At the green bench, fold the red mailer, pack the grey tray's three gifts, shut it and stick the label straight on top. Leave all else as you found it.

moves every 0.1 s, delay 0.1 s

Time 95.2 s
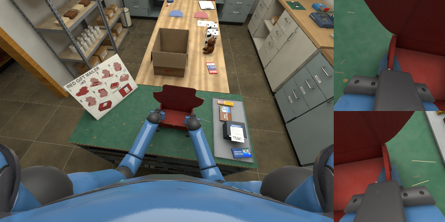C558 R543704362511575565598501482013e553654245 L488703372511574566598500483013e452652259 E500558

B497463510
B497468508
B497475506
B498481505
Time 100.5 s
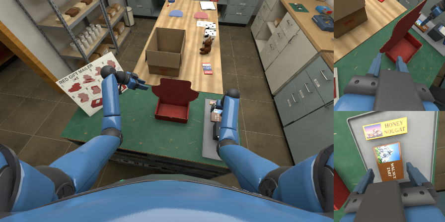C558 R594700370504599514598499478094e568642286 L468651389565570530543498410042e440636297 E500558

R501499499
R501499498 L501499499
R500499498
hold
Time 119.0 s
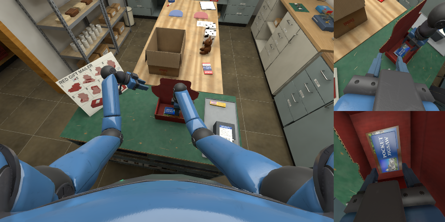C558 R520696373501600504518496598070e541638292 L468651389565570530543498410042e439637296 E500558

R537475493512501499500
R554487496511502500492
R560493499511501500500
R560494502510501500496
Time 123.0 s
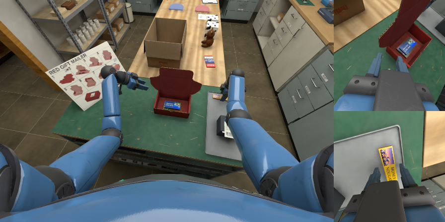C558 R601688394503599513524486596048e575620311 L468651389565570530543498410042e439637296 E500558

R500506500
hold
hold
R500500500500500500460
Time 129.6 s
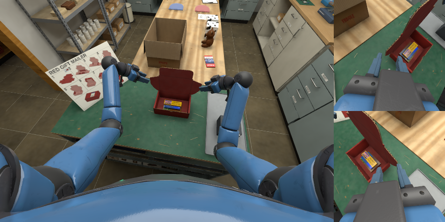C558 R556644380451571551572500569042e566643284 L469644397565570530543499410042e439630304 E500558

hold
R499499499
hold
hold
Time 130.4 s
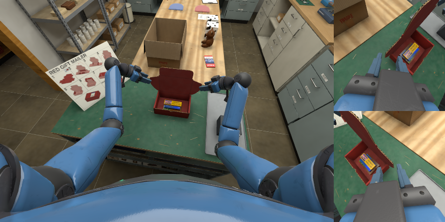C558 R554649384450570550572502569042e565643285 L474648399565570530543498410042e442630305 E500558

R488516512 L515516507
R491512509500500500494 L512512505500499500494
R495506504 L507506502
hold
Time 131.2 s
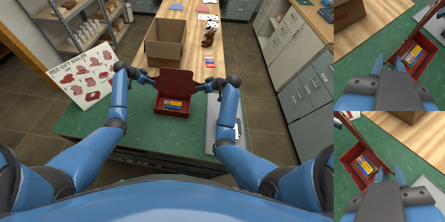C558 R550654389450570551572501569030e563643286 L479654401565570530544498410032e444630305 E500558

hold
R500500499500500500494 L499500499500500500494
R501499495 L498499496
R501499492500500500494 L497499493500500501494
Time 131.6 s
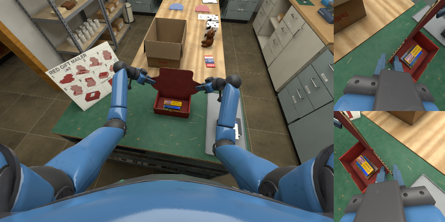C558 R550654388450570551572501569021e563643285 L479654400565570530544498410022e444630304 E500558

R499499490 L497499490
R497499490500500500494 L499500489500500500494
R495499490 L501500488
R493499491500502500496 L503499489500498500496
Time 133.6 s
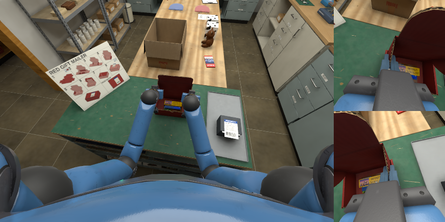C558 R536659373515565575598502478006e549652259 L486658381511564576599499487006e455650267 E500558

R497516488506499499500 L499518488505501499500
R497517489505498499500 L499520489505501499500
R498519490505498499500 L499522491505502500500
R498519492505499499500 L499522493504502500500
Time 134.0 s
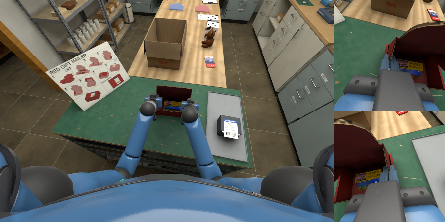C558 R535666367515557581598502481006e553654248 L485665376513557581599499485006e451653256 E500558

R498516495504499499500 L500520495503501500500
R499513497503499499500 L500517497503501500500
R500507499 L500511499
hold
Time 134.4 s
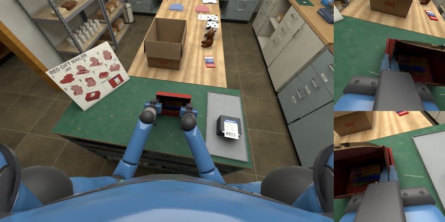C558 R535672365515553584598501482006e555654243 L485671374514553584599499484006e449653251 E500558

hold
R499500501
L501504501499500500514
hold
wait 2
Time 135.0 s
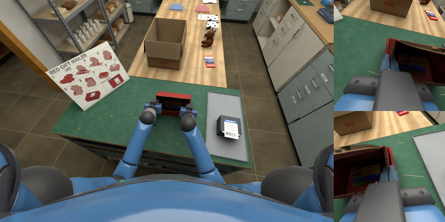C558 R535672365515553583598501482006e555654243 L485671374514552584599499484006e449653251 E500558

hold
hold
L499498498
L498492488
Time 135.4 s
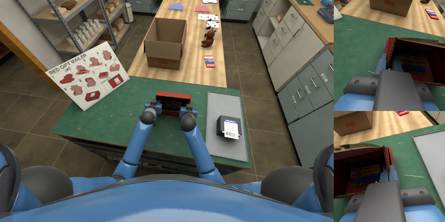C558 R535671365515553583598502482006e554654242 L485671373514553583599499484020e449653250 E500558

L496487479500499501512
L487487480
L476489487500500500518
L469492498498500499500
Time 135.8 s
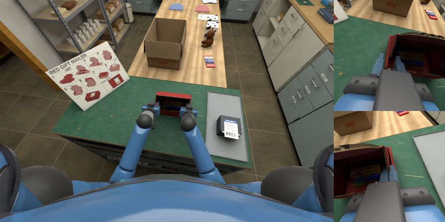C558 R535672365515553584598502482006e554654243 L479666366513553584599500484046e446654243 E500558

L469495509495501497507
L481497520486504492500
L495497527477506486503
L503495532472508483500
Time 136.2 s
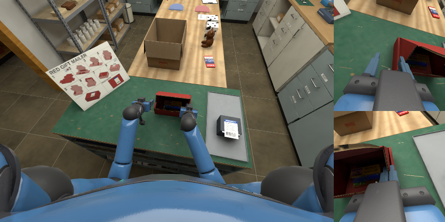C558 R535672365515553583598501482006e555654243 L471664373525567570597484481056e448653258 E500558

L506494532470509482503
L507493530470509482500
L508492528471508483504
L517494520475508485500
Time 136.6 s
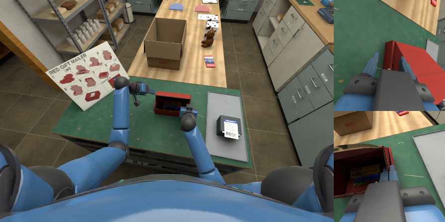C558 R535672365515553583598501482006e555654242 L474661386553579531585450484063e445640292 E500558

L529499511480508487503
L537507503485507489500
L539514498490506492500
L528519497495504496500
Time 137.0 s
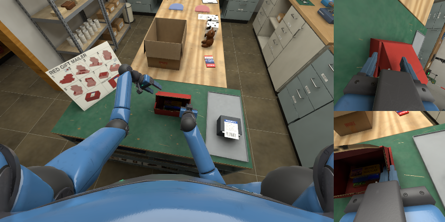C558 R535672365515553583598501482006e555654242 L489664389568573505573433489066e448629306 E500558

L511520499
L501517499500500500500
R500500501500500500514 L499514499
R500500501 L500513499
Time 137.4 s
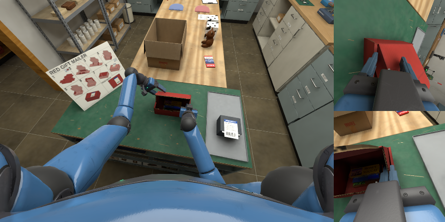C558 R535672366515553583598501482006e555654244 L492668390569572504572432488064e449628308 E500558

L500513499
hold
hold
hold
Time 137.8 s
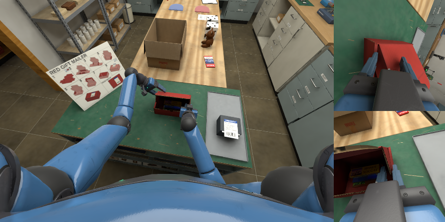C558 R535672366515553584598502482020e554654243 L491669390569573504572432488064e448628308 E500558

R499500501
R499494492500499499500 L501514499499501502500
R498486481499497499500 L501514499498502505500
R496477472495497500503 L502515499497502509500
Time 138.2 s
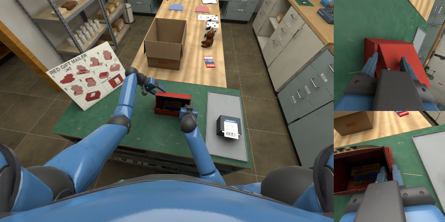C558 R534668361513553584599501484020e556654240 L492669390566575502574434488064e449627309 E500558

R494468468490499501505 L502516499497503511500
R492462467486500502500 L502516499497503511500
R490461469484500502506 L501516499497503511500
R481467480486500502500 L500516499497503510500
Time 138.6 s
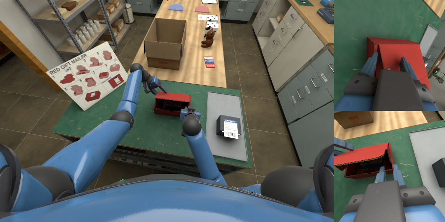C558 R531652345511568573599500485026e555654242 L493670390553584496584446487064e453623313 E500558

R469476494490500501500 L500515499497502509500
R459483507
R452488516498500500500 L499513499499501502500
R454492517
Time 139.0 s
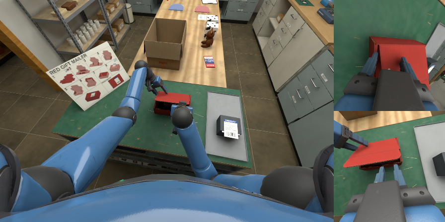C558 R515644346510574567599500485026e544652258 L493671390546588493587453487065e455620315 E500558

R463494515
R478496510
hold
hold
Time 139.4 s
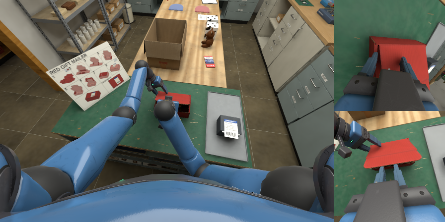C558 R504642349511574567599500485026e537650264 L493671390546588493587453487065e456620315 E500558

hold
hold
hold
R499501503
R499502505
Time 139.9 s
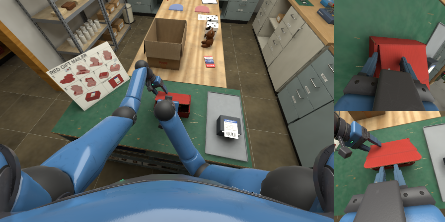C558 R504642349510574567599500485026e537650264 L493671390546588493587453487065e456620315 E500558

hold
R500502504
hold
hold
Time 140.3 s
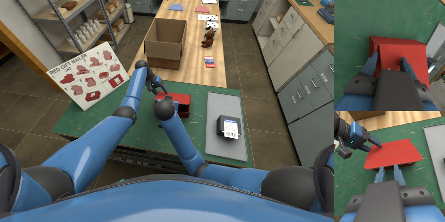C558 R504642350510574567599500485026e537650264 L493671390546588493587453487065e455620315 E500558

R499508505502500500500
R499513508504500499500
R500512509503500499500
R500508508
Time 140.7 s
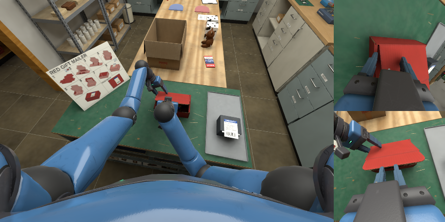C558 R504646352511571570599500485026e539651262 L493671390546588493588453487065e455620315 E500558

R500506507
R500506507
R500508504
R499511502
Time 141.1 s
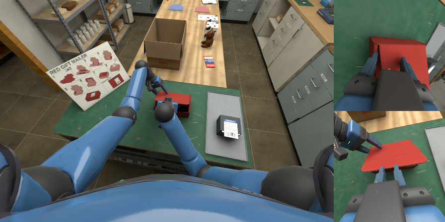C558 R504647353511571570599500485026e540651262 L493671390546589494588454487065e456620316 E500558

R499512502
R499513502
R500514502
R500515502
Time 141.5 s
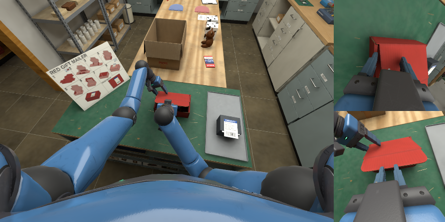C558 R504651351511571570599500485026e542652259 L493671390545589494588454486064e456620316 E500558

R499516503
R499517504
R500518505
R500519506
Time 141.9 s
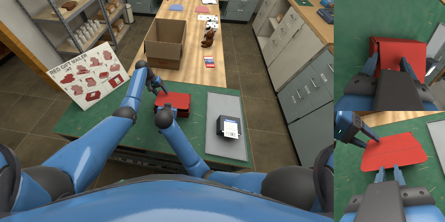C558 R504657350511571570599500485026e544653257 L493671390545589494588454486065e455620316 E500558

R499520509
R499521511
R500520515
R500520518
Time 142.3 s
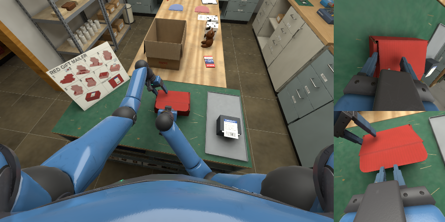C558 R504664351511571569599499485025e545653255 L492671391545589495588455485066e455620315 E500558

R500517521
R501514521
R501511521
R502508520
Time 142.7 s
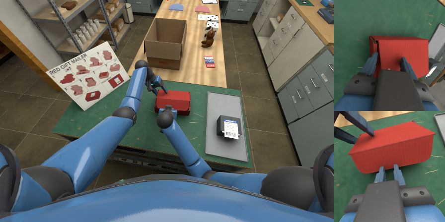C558 R505670358511571569599499485026e545652257 L493671390545589495588455485065e456620315 E500558

R502504514
hold
hold
hold
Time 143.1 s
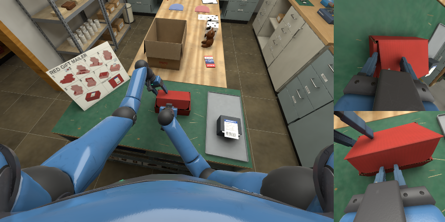C558 R505671361511571569599500485026e544652258 L493671390546589494588454485065e456620315 E500558

R501500510
R502500516 L501513495498500500500
R502500513 L502514495498500504500
L503516495498500508500
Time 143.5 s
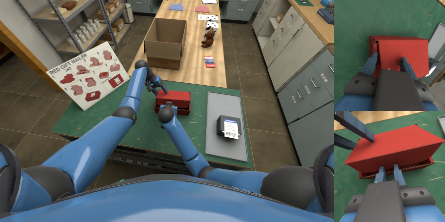C558 R506671364511571569599500485026e543652260 L493671390543590495589456485066e456620315 E500558

L503516495499499510500
R500500502 L503516495499499511500
R500499496 L503517495499500514500
R500497491 L503517495499500516500
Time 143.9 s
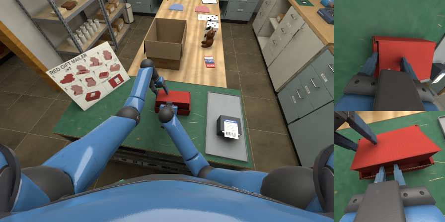C558 R506671363511571569599500485026e544652259 L493673390527596496595473485066e461619314 E500558

R500491496499499501500 L502514495499499510500
R501486502496498501500 L502512496
R502482509494497500500
R502483515493497500500
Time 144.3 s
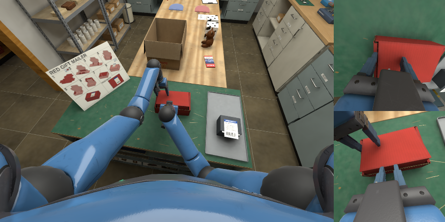C558 R506665363508574566599500488026e542651262 L494674390518598497597482485066e464618314 E500558

R502493519492498501500
R503503521492499501500
R503510515493500501500
R501514507495500501500
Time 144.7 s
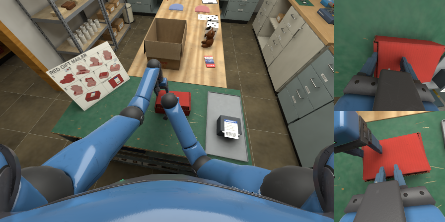C558 R507665370506582558599500490026e539648272 L494674389518598497597482485066e464618314 E500558

R500516501496500500500
R500517499496500500500
R500518499496500501500
R500516499497500501500 L501510497498500499500
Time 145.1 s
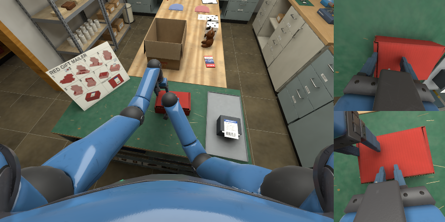C558 R507672370505585553600500490026e539648272 L494674390517599497597483485066e464618314 E500558

R500514499497500500500
R500512500497500500500 L500510497
R500508500
hold
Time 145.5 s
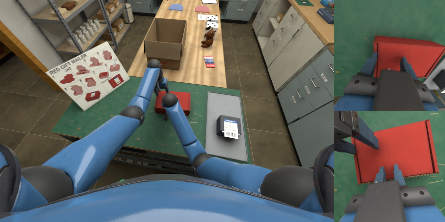C558 R507674370505586551600500490026e539648273 L494674390517599497597483485066e464618315 E500558

hold
R500499500 L500501497
R503489499499502500503 L500493497499501498492
R514479493502508500500 L501488500503510497500
R528476483505516500509 L502487502508520495480
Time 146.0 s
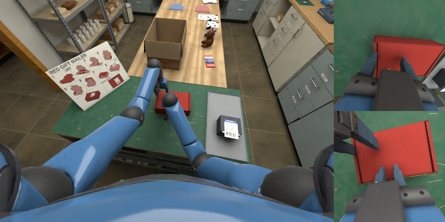C558 R508671368506586550599500487026e540648271 L494672388518598497597482482066e464620312 E500558

R541477474508524501500 L503491501511528494500
R550479468510529501508 L504494501513532494484
R554482466510530500500 L504496502514534493500
R554485467510531500506 L503498503514535493487
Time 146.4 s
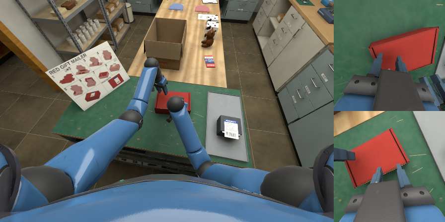C558 R527662357525580555588505453041e546652260 L495668390527596504577481439033e461624310 E500558

R553489467510531500500 L503498503514535493500
R553492466510531500500 L504498502515535493488
R554496464511532500500 L504499501515536493500
R554500463511532500500 L504498501514535493492
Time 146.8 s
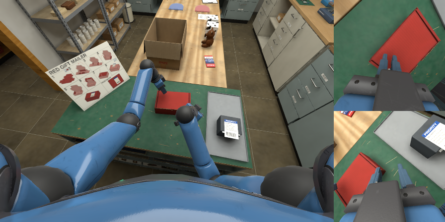C558 R550657341548572549557516420047e552654247 L497667390540591506532493406008e458625309 E500558

R553504462510531500500 L504497501512530494500
R553508462510531501500 L502498500510524495500
R553511462510532501500 L501500500506513497500
R551513463510531500500 L501500500502504499500
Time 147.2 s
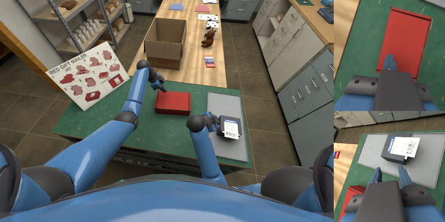C558 R573660325567567533515531406047e557653235 L498667391550587503491508401000e457624311 E500558

R543511467509527499500
R533508474507521500500
R518505485504512500500
R505502495
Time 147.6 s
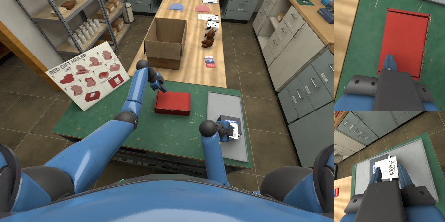C558 R590664312575565515481542411047e556653229 L498666391550586503490509401000e457624311 E500558

hold
hold
hold
hold
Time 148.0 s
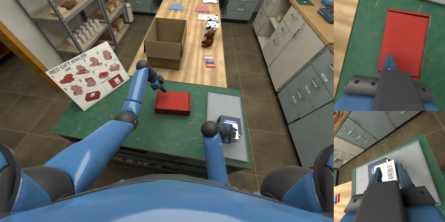C558 R590664312575564514480542411047e556653229 L498667391550586503490509401000e457624310 E500558

R501499498 L499500499
R501499497
R500499498
hold
hold
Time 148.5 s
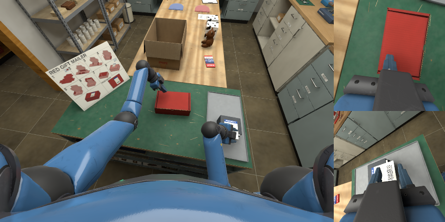C558 R591664311575564514480542411047e556652228 L498667391550586503490509401000e457624310 E500558

R501503502
R501507504
R501510506
R501512507
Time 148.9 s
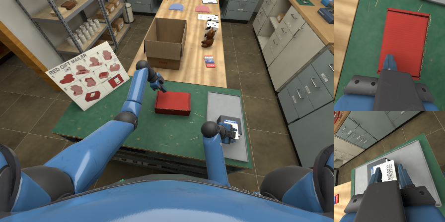C558 R591667313575564514480542411047e556653229 L498667391550586503490509401000e457624310 E500558

R501511506
R501508505500499500500
R501504507
R501500507
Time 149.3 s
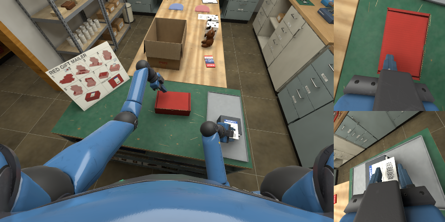C558 R591671316575564514481542411047e556653230 L498667391550586503490509401000e457624310 E500558

R501496505
R501493503500500500493
R501491502
R500491501500500500483
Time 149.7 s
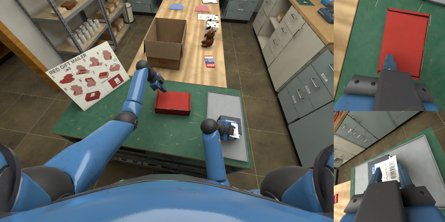C558 R592668317575564514481542411047e555653233 L498667390550586503490509401000e457624310 E500558

R500493502
R501495503500500500473
R501499501
R499504497500500500484
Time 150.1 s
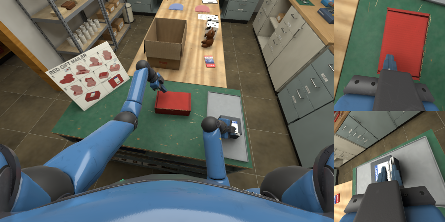C558 R592666318575564514481542411008e555653234 L498667390550586503490509401000e457624310 E500558

hold
R500501500501500500500
R500497500503500499500
R500492501507500498500
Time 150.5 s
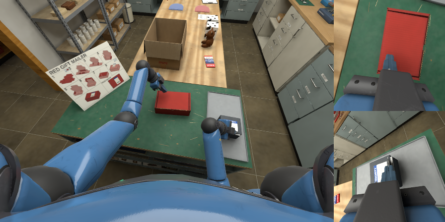C558 R592666318576564515481544412000e555653233 L498667391550586503490509401000e457624310 E500558

R501486503511500498500
R501482505512500497500 L500499500
R501478507511500497500
R501473510509500498500
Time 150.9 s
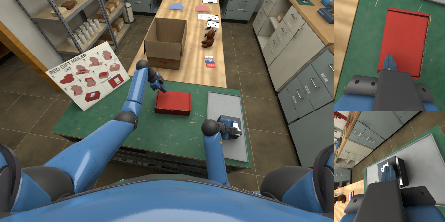C558 R592659320578557525483559421000e556653230 L498666391550586503490509401000e457624311 E500558

R494470514509500498500
R484470519510499498500
R469483526513498499500
R456497531516498499500
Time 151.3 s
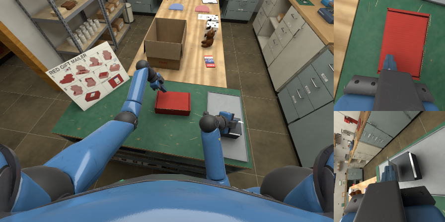C558 R585648328579551535485571431000e555654238 L498666391550586503490509401000e456624310 E500558

R451504533517498498500
R450506533517498498500
R450506533515498499500
R450506533512498499500
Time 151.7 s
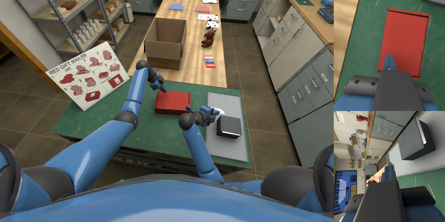C558 R563649343579538548489586451000e552654248 L498666391550586503490509401000e457624310 E500558

R450506533509498499500
R450506533507497499500
R450507532504497499500
R450507532501498499500
